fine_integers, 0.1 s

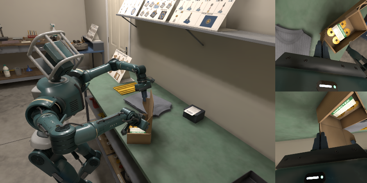R 550 -125 159, 46 53 -71, -76 65 -1, 2. L 546 146 183, 21 -23 -95, -74 -68 0, 2. Base. Camera 509 -919 781, -2 89 -45, 100 4 4
55009,-12492,15925,-10063,21823,4028,231,54620,14560,18286,27282,-11988,4428,204,0,0,0

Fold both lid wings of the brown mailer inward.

54109,-11459,15934,-7638,22711,3017,13,53979,13835,18291,28749,-8785,4438,0,4,-2,-1
